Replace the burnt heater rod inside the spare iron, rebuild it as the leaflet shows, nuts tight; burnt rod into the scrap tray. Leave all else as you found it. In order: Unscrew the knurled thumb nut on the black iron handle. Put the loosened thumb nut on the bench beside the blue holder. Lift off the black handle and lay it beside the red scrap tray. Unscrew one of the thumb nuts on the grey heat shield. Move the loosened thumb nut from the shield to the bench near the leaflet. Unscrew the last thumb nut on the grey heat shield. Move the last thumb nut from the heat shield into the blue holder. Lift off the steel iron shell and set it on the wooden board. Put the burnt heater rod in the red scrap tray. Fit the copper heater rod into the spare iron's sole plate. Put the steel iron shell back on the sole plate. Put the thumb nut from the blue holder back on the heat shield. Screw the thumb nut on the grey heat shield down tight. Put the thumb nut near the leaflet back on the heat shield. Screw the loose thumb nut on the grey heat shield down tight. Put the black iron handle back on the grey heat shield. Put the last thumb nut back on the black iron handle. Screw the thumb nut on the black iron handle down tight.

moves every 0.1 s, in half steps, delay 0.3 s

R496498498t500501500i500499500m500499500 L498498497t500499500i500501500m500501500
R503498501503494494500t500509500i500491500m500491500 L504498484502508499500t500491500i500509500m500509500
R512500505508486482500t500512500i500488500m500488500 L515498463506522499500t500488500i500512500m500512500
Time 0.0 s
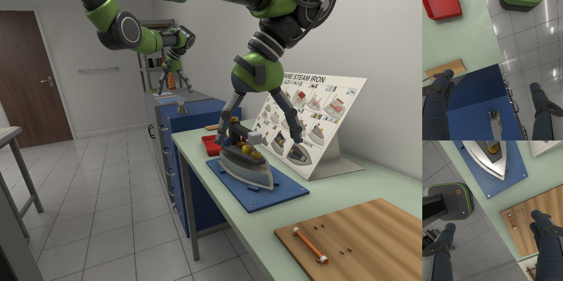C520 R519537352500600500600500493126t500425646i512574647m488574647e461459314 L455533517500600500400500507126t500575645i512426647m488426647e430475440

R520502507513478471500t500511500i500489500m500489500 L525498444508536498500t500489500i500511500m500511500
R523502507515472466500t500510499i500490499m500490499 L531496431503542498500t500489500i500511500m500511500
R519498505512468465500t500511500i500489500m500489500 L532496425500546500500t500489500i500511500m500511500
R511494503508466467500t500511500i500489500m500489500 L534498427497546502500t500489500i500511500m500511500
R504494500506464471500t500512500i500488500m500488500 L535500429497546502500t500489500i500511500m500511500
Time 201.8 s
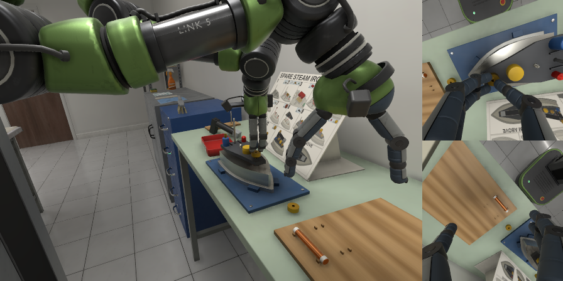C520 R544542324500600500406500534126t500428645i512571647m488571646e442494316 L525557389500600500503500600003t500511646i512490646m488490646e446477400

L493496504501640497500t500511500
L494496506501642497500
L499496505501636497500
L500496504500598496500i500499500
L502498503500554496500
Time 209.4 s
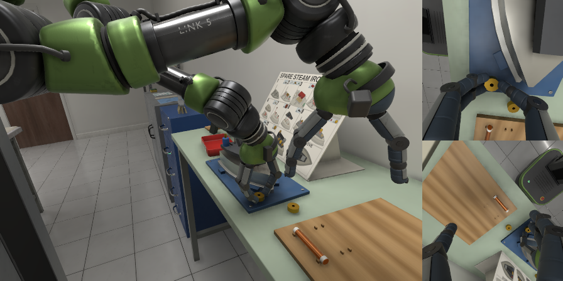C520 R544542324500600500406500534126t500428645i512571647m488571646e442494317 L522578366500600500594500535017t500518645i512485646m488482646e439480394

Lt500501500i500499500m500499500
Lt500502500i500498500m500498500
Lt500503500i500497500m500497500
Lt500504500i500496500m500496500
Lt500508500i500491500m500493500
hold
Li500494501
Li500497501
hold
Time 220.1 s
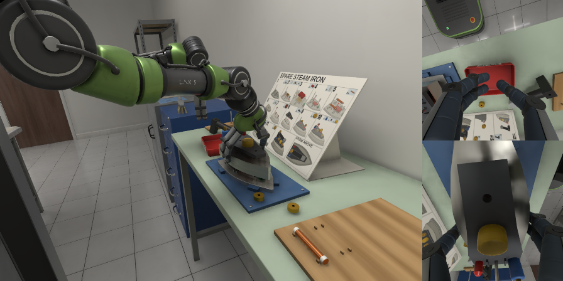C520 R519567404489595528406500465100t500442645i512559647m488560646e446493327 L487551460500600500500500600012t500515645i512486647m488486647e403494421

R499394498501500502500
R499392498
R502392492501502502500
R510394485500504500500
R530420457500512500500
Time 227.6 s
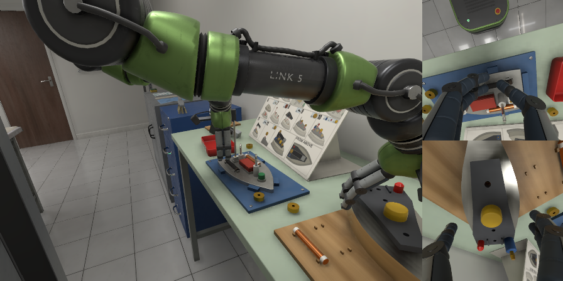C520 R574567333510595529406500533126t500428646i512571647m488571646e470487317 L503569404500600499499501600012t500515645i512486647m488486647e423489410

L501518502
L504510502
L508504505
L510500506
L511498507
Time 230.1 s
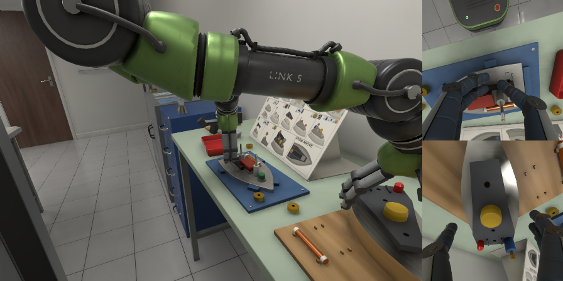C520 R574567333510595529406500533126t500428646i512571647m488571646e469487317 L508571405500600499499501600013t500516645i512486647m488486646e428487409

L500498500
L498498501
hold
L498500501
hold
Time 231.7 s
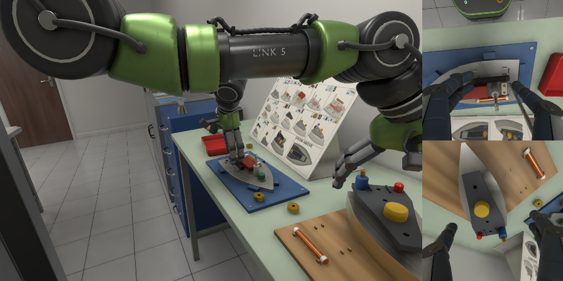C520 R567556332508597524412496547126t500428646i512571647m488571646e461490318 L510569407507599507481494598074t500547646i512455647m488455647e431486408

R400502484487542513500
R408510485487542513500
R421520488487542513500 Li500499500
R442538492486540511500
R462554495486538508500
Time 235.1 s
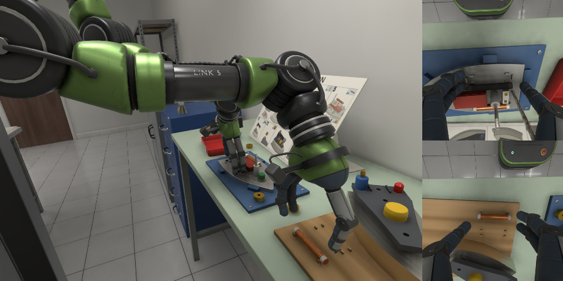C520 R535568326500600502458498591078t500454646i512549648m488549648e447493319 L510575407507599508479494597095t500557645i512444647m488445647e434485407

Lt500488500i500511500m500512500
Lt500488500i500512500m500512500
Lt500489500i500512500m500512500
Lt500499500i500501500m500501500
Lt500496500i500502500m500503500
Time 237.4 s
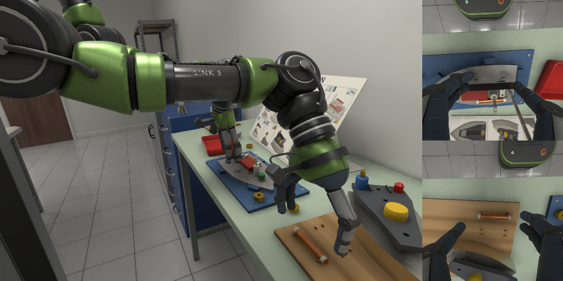C520 R535568326499600502458498591095t500443646i512555647m488555647e447493319 L506566406507599508479494598070t500544645i512460646m488452647e427488408

R498498501 L466494636496508505500
L488498642496508505500
L503498642498508504500
L512500642498508504500
L518500640498508504500
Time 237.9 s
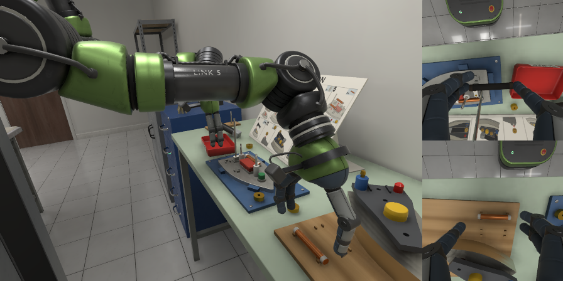C520 R535568326499600502458498591095t500443646i512555647m488555647e447493319 L497560425504600504484497599070t500544645i512460646m488452647e413492415

L516502630498508504500
L514508615498506504500
L508520581
L505530548498504501500
L501526518
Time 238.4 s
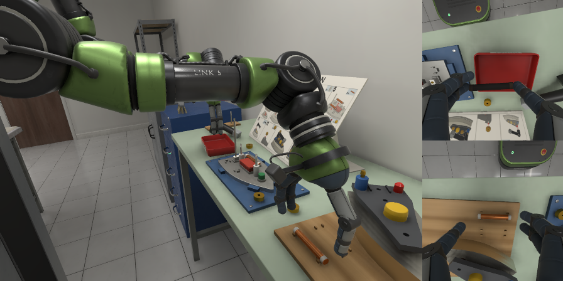C520 R535568326499600502458498591095t500443646i512555647m488555647e447493319 L499561453501600501490499599070t500544645i512460646m488452647e415492421

hold
hold
hold
hold
L501528495
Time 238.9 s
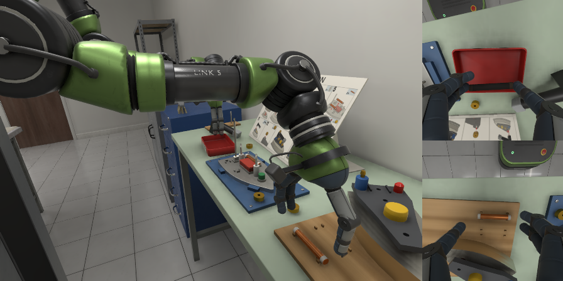C520 R535568326499600502458498591095t500443646i512555647m488555647e447493319 L500565462500600499492501600070t500544645i512460646m488452647e419491425

L503556489500502500500
L503570489
L500566493
L499550498
L497538499
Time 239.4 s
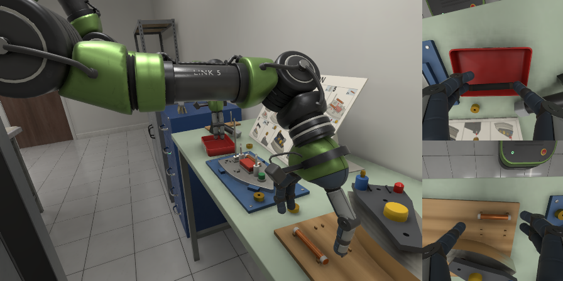C520 R535568326500600502458498591095t500443646i512555647m488555647e447493319 L501571461500600499492500600070t500544645i512460646m488452647e421490425

L497522499
hold
hold
hold
R498520501500502500500 Lt500495500m500508500
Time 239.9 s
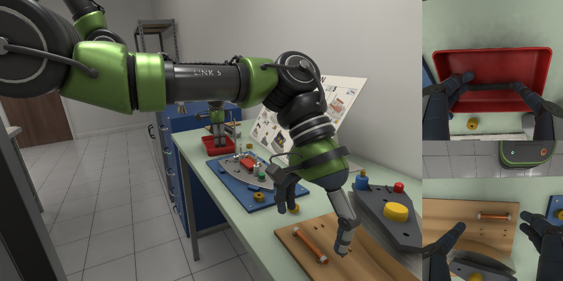C520 R535568326499600502458498591095t500443646i512555647m488555647e447493319 L501580460500600499493501600070t500544645i512460646m488452647e425489425

R500538504500504500500 Lt500498500m500503500
R500550504 Lt500501500i500499500m500499500
R500548504 Lt500502500i500497500m500498500
R499540503 Lt500504500i500496500m500497500
R498532501 Lt500504500i500495500m500496500
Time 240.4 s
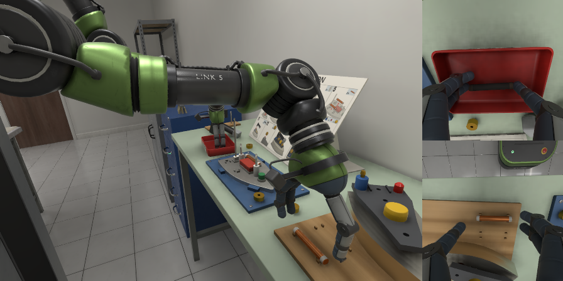C520 R535572326499600501460498591095t500443646i512555647m488555647e448493319 L501580460500600499493500600071t500544645i512460646m488451647e425489425

Lt500508500i500490500m500494500
R497508499 Lt500506500i500491500m500497500
Lm500501500
R497500499
hold
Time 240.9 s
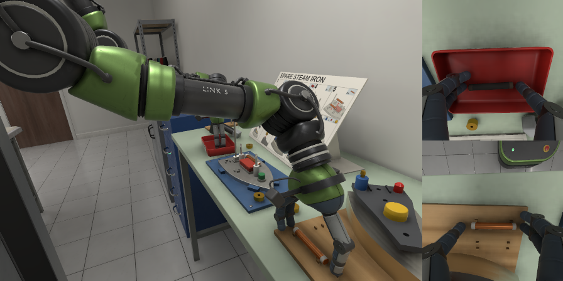C520 R536579327499600502460498592095t500443646i512555647m488555647e451492320 L501580460500600500493500600085t500551645i512453647m488446647e425489425

hold
Lm500501500
hold
R499500498
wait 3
Rt500508500i500492500m500492500
Rt500512500i500488500m500489500
Rt500512500i500488500m500489500
Rt500512500i500489500m500489500
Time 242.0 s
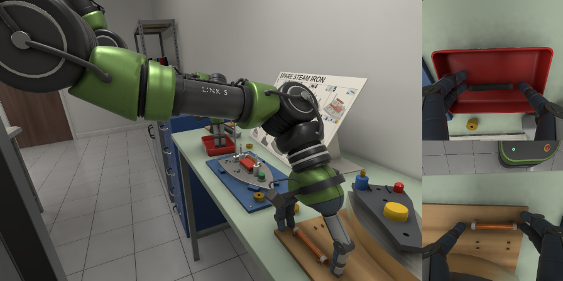C520 R536579327500600501460499592093t500444645i512554647m488554647e451492320 L501580460500600499493501600088t500553645i512448646m488448647e425489425

Rt500503500i500499500m500499500
Rt500505500i500499500m500496500
Rt500508500i500498500m500493500
hold
Rt500510500i500494500m500490500
hold
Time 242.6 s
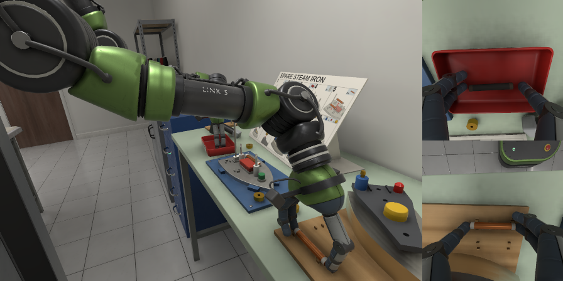C520 R536579327500600501460499592074t500453645i512542647m488546647e451492320 L501580460500600499493500600088t500553645i512448646m488448647e425489425

Rt500510499m500489499
Rt500510499i500497499m500488499
Rt500510499
hold
hold
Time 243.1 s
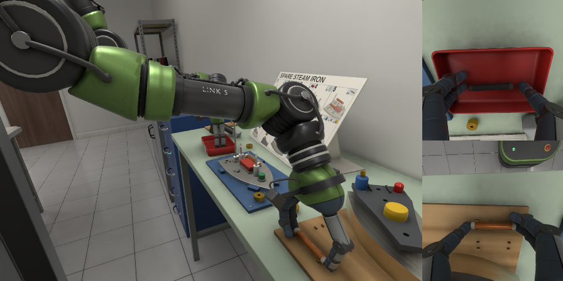C520 R536579327500600501460499592070t500455645i512536647m488547647e451492320 L501580460500600500493500600088t500553645i512448646m488448647e425489425

R497494499
R497486499
R497474499
R496468505
R484470532499500498500
R473476565
R460482598499498498500 L497490499
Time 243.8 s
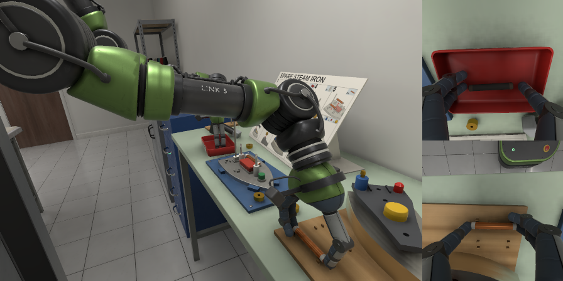C520 R536578327500600501460498592068t500456645i512534646m488547647e450493320 L501580460500600500493500600088t500553645i512448646m488448647e425489425

R452484616499498498500 L498478501
R448484624498496497500 L498460501
R445484628 L497444502500502500500
R445484628499496498500 L492426507500508500500
R445484628501496497500 L487414513500514500500
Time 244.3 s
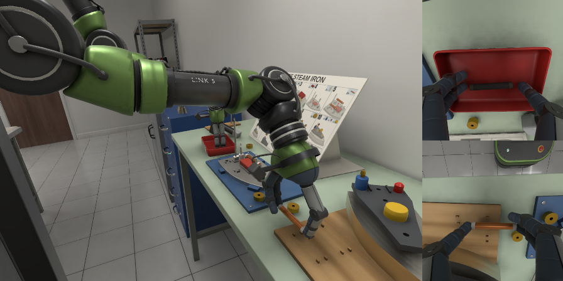C520 R530573340501600501459500591068t500456645i512534646m488547647e447493321 L501579460500600500493500600088t500553645i512448646m488448647e424489425

R446484629 L479414524500524500500
R446484629501498497500 L470424536500534500500
R446482629499498498500 L467434543500540500500
R445482628499496498500 L465438546500542500500
R449484625 L465440546502542499500
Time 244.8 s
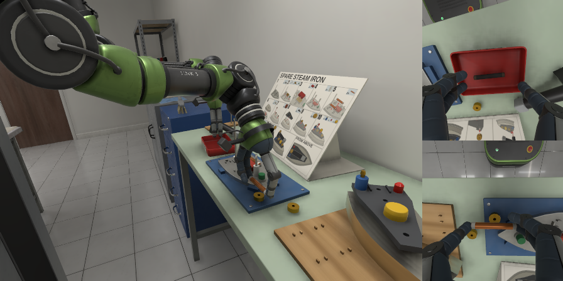C520 R518570369504600499457502590068t500456645i512534646m488547647e447492330 L499563463500600500502500600088t500553645i512448646m488448647e415492424

R452486619499498498500 L464442545502544499500
R465496602499498498500 L465444544502542499500
R478504580 L466446541500542500500
R496516553 L470452536500536500500
R510520529 L476460530500530500500
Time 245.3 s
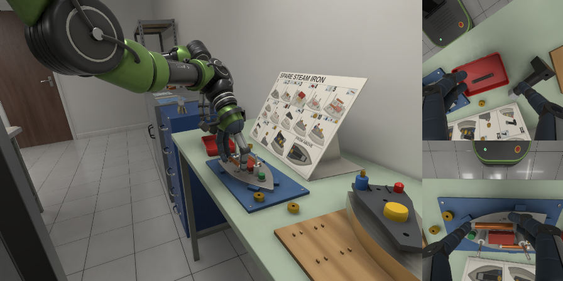C520 R509567393505600498456504589068t500456645i512534646m488547647e450489341 L493552471500600500529500596088t500553645i512448646m488448647e407493423

L485474518
R507508500
hold
hold
R499498498 L498498497502500499500
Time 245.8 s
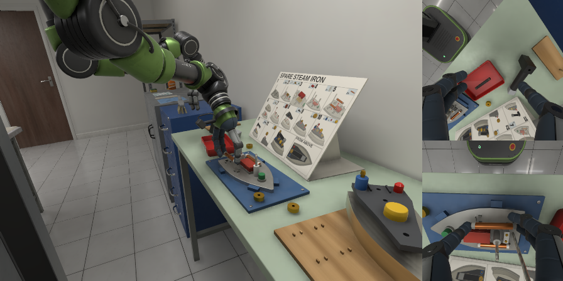C520 R508570404506600497455505589068t500456645i512534646m488547647e455484352 L487543479500600499551501586088t500553645i512448646m488448647e402494423

hold
hold
L499498498
hold
hold
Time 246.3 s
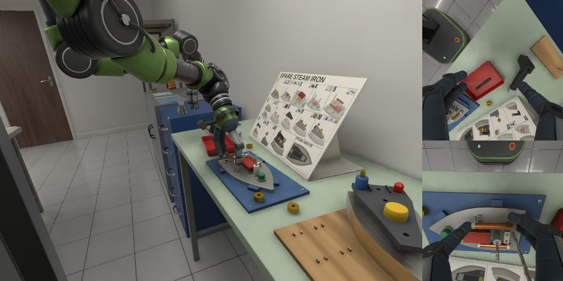C520 R508570404506600498455505589068t500456645i512534646m488547647e455484352 L487542479500600500552500585088t500553645i512448646m488448647e402494423

hold
hold
R500498496 L499498494
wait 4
R501506497499498498500 Lt500490501i500509500m500508500
R501516495 Lt500487501i500512500m500512500
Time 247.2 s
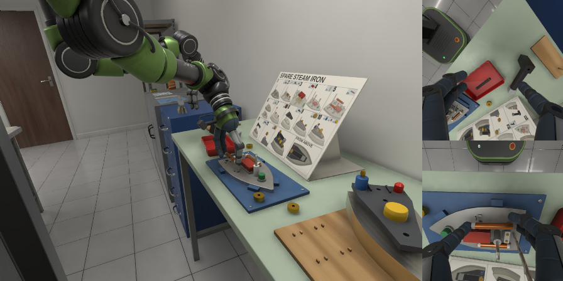C520 R508570404506600498455505589068t500456645i512534646m488547647e455484352 L487542479500600500552500585088t500553645i512448646m488448647e402494423

R501520495 Lt500487500i500512500m500512500
R501520497499500498500 Lt500488500i500512500m500512500
R499516498 Lt500488500i500512500m500512500
R499512498 Lt500488500i500512500m500512500
R497506499 Lt500498500i500501500m500502500
R498502501 Lt500494498i500504499m500505499
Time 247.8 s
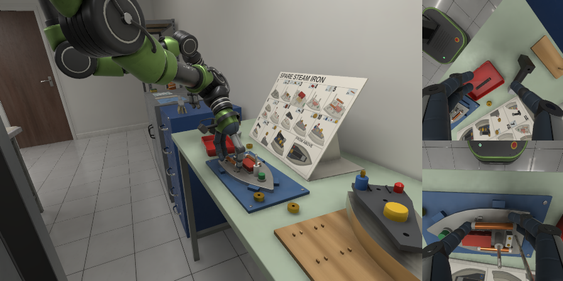C520 R509573404507600497454506589068t500456645i512534646m488547647e456483353 L487542479500600500552500585061t500539646i512461647m488460647e402494423

R497502502 L499498498t500499500i500501500m500501500
R497502502 Lt500495499i500504499m500504499
R497504502504500502500 Lt500499500i500502500m500503500
R497504499506500503500 Lt500499500m500502500
R500502496509500504500 Lt500496500i500503500m500504500
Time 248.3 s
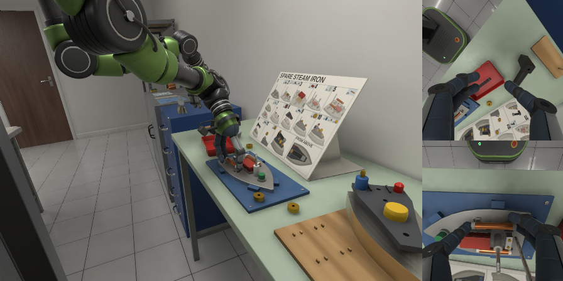C520 R509574404507600497454506589068t500456645i512534646m488547646e456482355 L487542479500600500552500585040t500528645i512471646m488471646e402494423

R499502494509500504500 Lt500500501i500500501m500501500
Lt500496500i500503500m500503500
Lt500502500i500501500m500500501
R499500498502500499500 Lt500502500i500501500
L499498498m500499500
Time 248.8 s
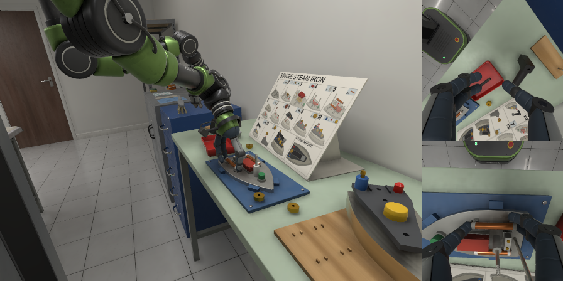C520 R508575405505600502454501589068t500456645i512534646m488547646e456483353 L487542479500600500552500585034t500525645i512473646m488474646e402494423

hold
hold
Rt500504500m500494500
Rt500501500m500500501
Rt500498500i500502500m500501500
Rt500497500i500503500m500502500
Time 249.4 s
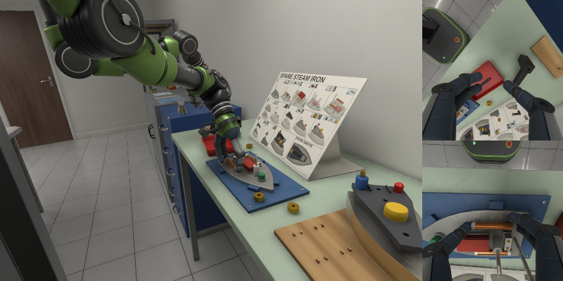C520 R508575405505600503454499589068t500456645i512534646m488547646e456484352 L487542479500600500552500585036t500527645i512474646m488474647e402494423

Rt500496500i500505500m500503500
Rt500492500i500513500m500508500
Rt500490501i500517501m500510500
Rt500493501m500505500
Rt500498500m500499500
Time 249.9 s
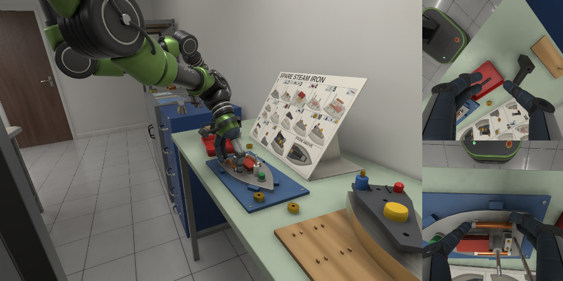C520 R508575405505600503454499589075t500452645i512538646m488551647e456484352 L487542479500600500552500585036t500527645i512474646m488474647e402494423

Rm500496500
R499494498t500501500
R499486498
R498478497
R498470497
R498466497
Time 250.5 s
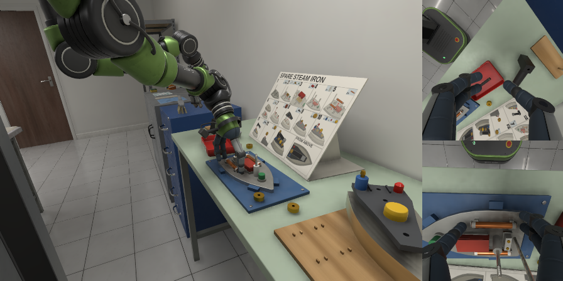C520 R508575405505600503454499589092t500445645i512553647m488555647e456484352 L487542479500600500552500585036t500527645i512474646m488474647e402494423

R499466498
R499474498
R499484498
hold
hold
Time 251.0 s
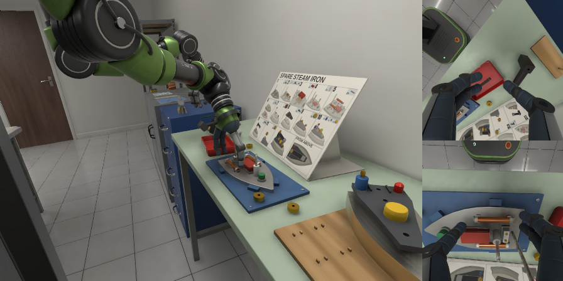C520 R508570405505600503454499589092t500445646i512554647m488554647e454485349 L487542479500600500552500585036t500527645i512474646m488474647e402494423

hold
hold
R499458498502494499500t500491500i500509500m500508500
R501418495503486498500t500483500i500517500m500517500
R514390480507478496500i500516500
R530392457508474498500
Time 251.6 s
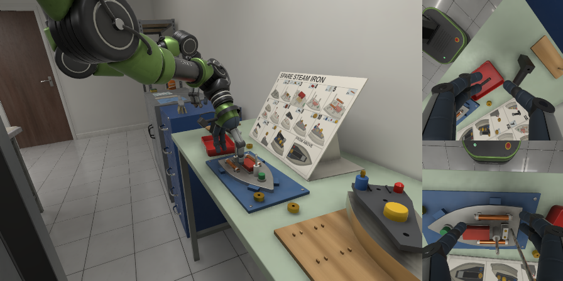C520 R508568405505600503454499589092t500445646i512554647m488554647e454486349 L487542479500600500552500585036t500527645i512474646m488474647e402494423

R556422430507474496500
R576456409507474496500
R590482396507476496500
R594494391506476494500
R594498391506476494500
